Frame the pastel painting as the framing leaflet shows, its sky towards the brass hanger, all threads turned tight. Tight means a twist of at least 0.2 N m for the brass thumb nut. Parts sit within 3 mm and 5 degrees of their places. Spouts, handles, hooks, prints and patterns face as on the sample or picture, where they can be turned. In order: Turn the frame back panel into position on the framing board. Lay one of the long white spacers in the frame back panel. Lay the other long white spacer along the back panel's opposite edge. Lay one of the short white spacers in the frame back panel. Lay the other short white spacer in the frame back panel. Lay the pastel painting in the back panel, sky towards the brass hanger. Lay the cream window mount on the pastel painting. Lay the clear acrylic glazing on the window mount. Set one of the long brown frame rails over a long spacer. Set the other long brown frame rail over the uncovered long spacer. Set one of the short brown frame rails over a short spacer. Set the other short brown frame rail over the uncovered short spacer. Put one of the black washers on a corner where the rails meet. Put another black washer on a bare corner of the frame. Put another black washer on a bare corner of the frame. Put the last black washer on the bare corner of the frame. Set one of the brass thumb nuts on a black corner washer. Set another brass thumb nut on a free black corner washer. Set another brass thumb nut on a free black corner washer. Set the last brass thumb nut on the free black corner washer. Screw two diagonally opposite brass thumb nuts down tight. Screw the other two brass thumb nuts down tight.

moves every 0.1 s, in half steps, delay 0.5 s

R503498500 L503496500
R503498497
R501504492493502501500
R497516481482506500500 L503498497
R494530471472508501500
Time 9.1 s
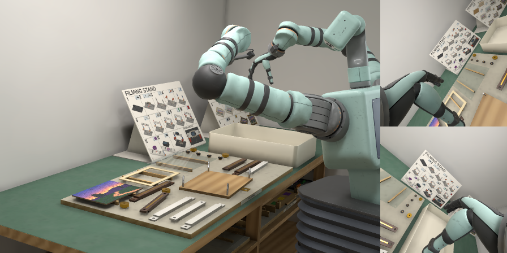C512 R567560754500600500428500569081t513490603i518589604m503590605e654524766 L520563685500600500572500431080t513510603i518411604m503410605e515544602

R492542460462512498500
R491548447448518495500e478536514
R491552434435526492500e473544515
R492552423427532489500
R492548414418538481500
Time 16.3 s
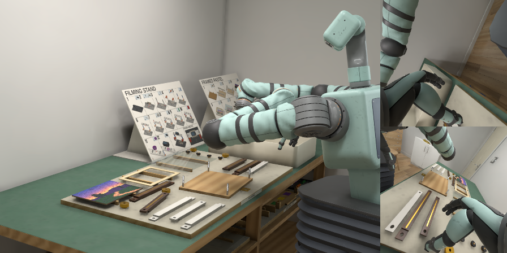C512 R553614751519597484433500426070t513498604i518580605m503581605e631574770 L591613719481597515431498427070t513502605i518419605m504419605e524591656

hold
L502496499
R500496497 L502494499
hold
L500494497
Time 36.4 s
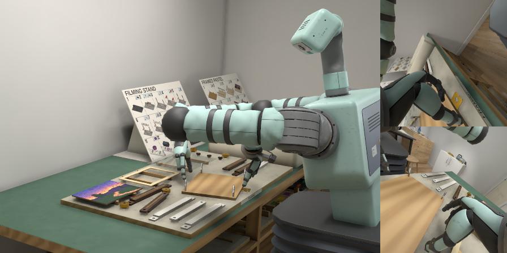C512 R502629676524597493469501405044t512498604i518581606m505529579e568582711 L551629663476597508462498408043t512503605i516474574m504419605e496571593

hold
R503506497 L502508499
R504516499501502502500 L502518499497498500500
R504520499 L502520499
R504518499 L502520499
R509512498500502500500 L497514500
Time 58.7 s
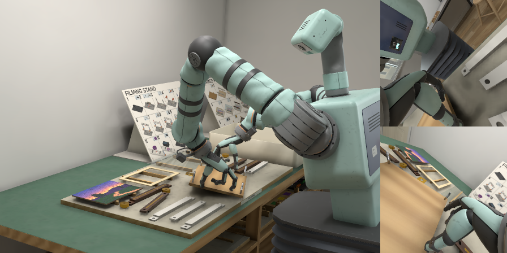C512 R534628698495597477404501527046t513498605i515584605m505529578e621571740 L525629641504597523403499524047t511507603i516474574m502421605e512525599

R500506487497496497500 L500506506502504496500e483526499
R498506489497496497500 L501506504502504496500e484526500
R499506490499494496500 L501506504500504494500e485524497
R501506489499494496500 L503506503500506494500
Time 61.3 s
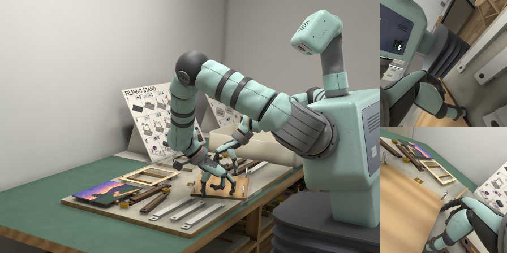C512 R533633698501597475404508525043t513498605i522578606m505529578e618573740 L525633641512597523404506525038t527499604i516474574m502421605e504535595

Lt497499501
Lt492491504
R502492499t500505500i496499500m499517518 L500494494t479490505i501485521m502504500e492510494
R504482505i495499499m499547527 L499484490t481487504i501460532m502509500e487506479
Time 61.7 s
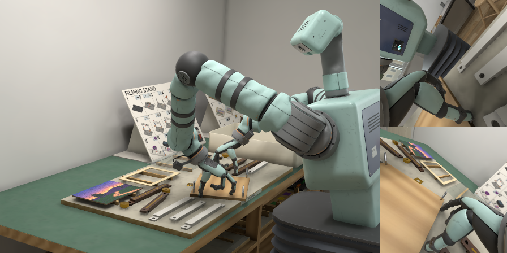C512 R533633697501597475403508525042t513498605i523576606m505529578e618573740 L525633642512597523404506526051t532511601i516474574m502421605e504535595

R504464507i494499499 L501466489t485485502i501462527m501512500e491492471
R501440504i497500500 L501444492t494486501m500507500e494480463
R500422500 L502424496t498490500m500505500e494480456
R502426499 L502416496t500490499
R502440499 L500418494t500501500i501500500m500501500
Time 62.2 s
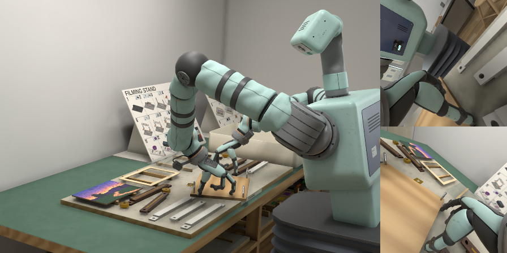C512 R533632697501597475403508525042t513498605i523576606m505531582e618573740 L525633641512597523404506526051t527511603i517473578m502422605e504535594

R502468496 L500428497t501490499i500507499m500506499
R500488497 L502446499t500497500i500499500m500501500
L503470500t500491499i499504499m500503499
Lt499499500i500496500m500498500
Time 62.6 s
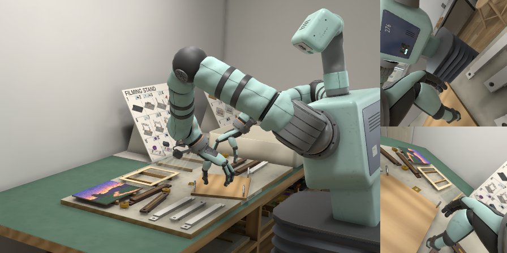C512 R534621699501597475403508525060t513503605i517576606m504575606e620566740 L525622640512597523404506526049t513495605i518435605m503432606e502531585

R502498499
hold
Lt500501500
hold
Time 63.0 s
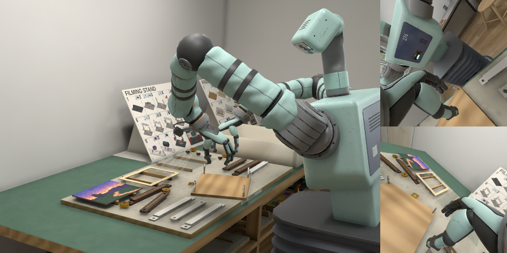C512 R534613699501597475403508525060t513503605i517576606m504576605e621562740 L525607640512597523404506526038t513488605i518438605m503436605e505523579

hold
hold
L503496503505498496500
L506492513512492492500
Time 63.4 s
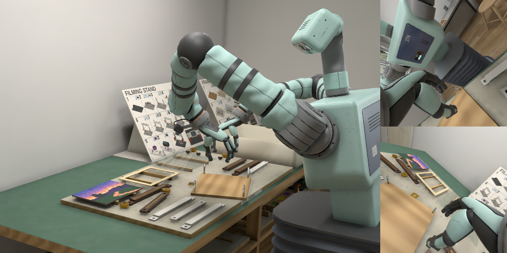C512 R534613699501597475403508525060t513503605i517576606m504576605e621562740 L525606640512597523404506526039t513486605i518435605m503434605e505523579

L508484528521484487500e487516485
L508474543530476482500e485518476
L500464555540466479500e480524464
L485452563546454477500e477530451
L464442562546444477500e475538440
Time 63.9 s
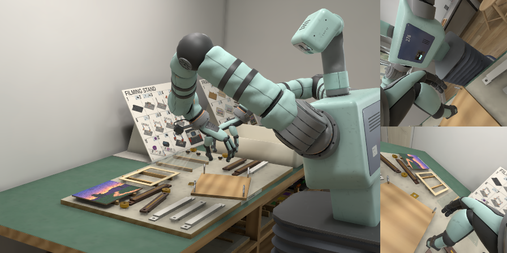C512 R534613699501597475403508525060t513503605i517576606m504576605e621562740 L526605641514596526403508525040t513487604i518435605m503434605e505523579

L436436555544432478500e477542433
L406434541539422477500e483540428
L380442516530414477500e488544421
L361460485516410476500e492550414
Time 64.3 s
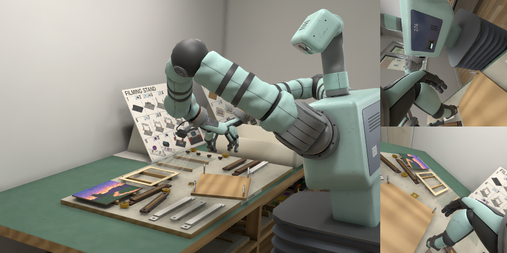C512 R534613699501597475403508525060t513503605i517576606m504576605e621562740 L526599653518584551402517507040t513487604i518435605m503434605e502527573

L355480450502410475500e503542411
L364504419490414469500e511538411
L386524392477422467500e520534412
L415540376467434465500e526528417
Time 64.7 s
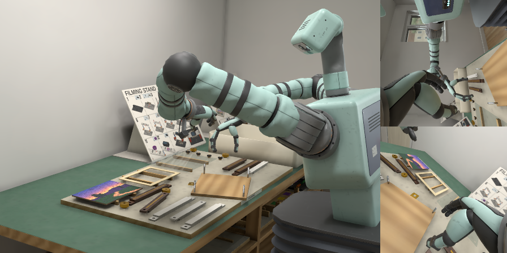C512 R534613699501597475403508525060t513503605i517576606m504576605e621562740 L509585665495563578414537464040t513487604i518435605m503434605e498534560

L449548370463448460500e530524427
L482546371462460459500e533518434
L508540377463472460500e537506442
L530530390467482462500e536502450
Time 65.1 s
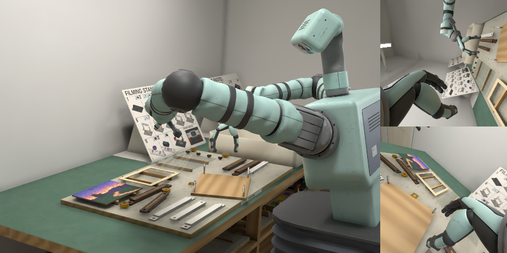C512 R534613699501597475403508525060t513503605i517576606m504576605e621562740 L477584652461570561463549421040t513487604i518435605m503434605e498542541

L541518407470490465500e533502459
L544512423475498468500
L539506441481500474500
L532500457486502480500
